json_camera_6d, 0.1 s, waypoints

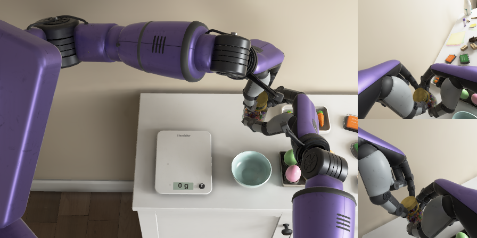R 233 -22 1532, -65 -7 76, 59 -67 45, 59, tips 27 38 218, 41 123 219, 10 124 219, -18 75 98, -39 73 89. L 225 -66 1475, 1 56 83, -56 69 -46, 28, tips 27 -46 218, 27 -122 219, 11 -79 109, -18 -75 98, -39 -74 89. Camera 1405, -1 -55 -83
{"right": {"position": [0.233, -0.022, 1.532], "rotation": [-0.479, -0.736, -0.479, 0.588, -0.674, 0.447], "gripper": 0.059, "thumb": [0.027, 0.038, 0.218], "index": [0.041, 0.123, 0.219], "middle": [0.010, 0.124, 0.219], "ring": [-0.018, 0.075, 0.098], "little": [-0.039, 0.073, 0.089]}, "left": {"position": [0.225, -0.066, 1.475], "rotation": [0.831, 0.454, -0.321, -0.556, 0.690, -0.464], "gripper": 0.028, "thumb": [0.027, -0.046, 0.218], "index": [0.027, -0.122, 0.219], "middle": [0.011, -0.079, 0.109], "ring": [-0.018, -0.075, 0.098], "little": [-0.039, -0.074, 0.089]}}

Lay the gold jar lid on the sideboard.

{"right": {"position": [0.233, -0.024, 1.530], "rotation": [-0.479, -0.734, -0.482, 0.588, -0.676, 0.444], "gripper": 0.045, "thumb": [0.028, 0.066, 0.213], "index": [0.040, 0.110, 0.217], "middle": [0.010, 0.110, 0.215], "ring": [-0.018, 0.075, 0.098], "little": [-0.037, 0.072, 0.090]}, "left": {"position": [0.225, -0.066, 1.475], "rotation": [0.830, 0.458, -0.320, -0.558, 0.689, -0.463], "gripper": 0.013, "thumb": [0.028, -0.072, 0.211], "index": [0.030, -0.098, 0.213], "middle": [0.011, -0.079, 0.109], "ring": [-0.018, -0.076, 0.097], "little": [-0.038, -0.074, 0.089]}}
